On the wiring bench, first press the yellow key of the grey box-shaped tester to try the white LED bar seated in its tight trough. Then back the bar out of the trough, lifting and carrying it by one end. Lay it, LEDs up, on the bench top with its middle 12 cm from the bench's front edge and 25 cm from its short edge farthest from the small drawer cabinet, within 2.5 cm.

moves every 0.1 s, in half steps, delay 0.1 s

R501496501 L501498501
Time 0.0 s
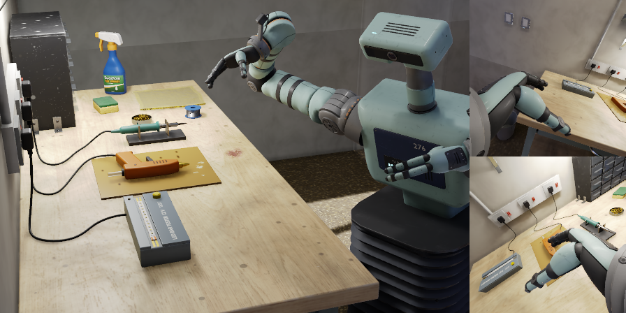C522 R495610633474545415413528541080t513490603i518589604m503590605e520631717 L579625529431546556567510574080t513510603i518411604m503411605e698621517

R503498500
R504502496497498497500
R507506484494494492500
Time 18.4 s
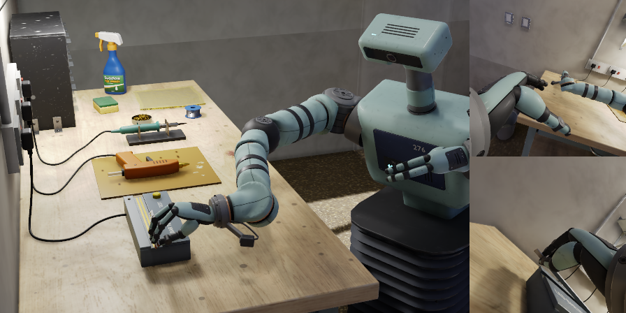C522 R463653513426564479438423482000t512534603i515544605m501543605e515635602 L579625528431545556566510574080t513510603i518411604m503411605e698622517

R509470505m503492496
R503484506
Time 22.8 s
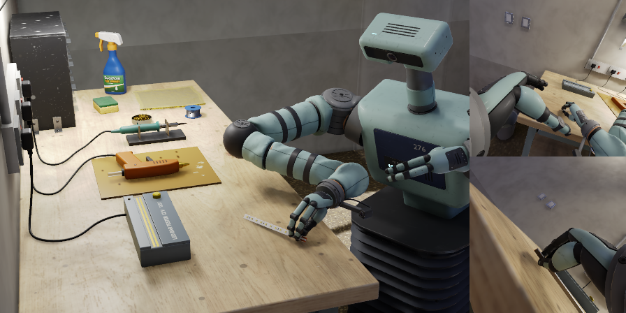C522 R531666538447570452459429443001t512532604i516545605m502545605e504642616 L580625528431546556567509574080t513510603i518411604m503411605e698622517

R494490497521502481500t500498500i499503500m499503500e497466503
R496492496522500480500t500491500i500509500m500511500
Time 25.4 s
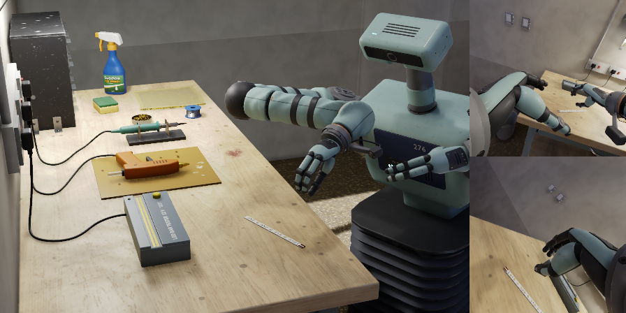C522 R536643543460585467448449431027t512519605i517559605m503559605e505618618 L580625528431546556567509574080t513510603i518411604m503411605e698622517

hold
hold
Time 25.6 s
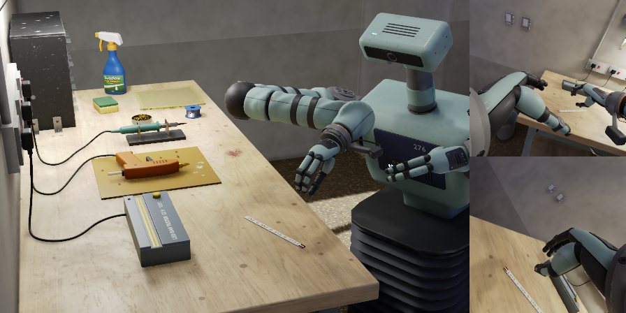C522 R536643543460585467448449431027t512519605i517559605m503559605e505618618 L580625528431546556566509574080t513510603i518411604m503411605e698622517

done
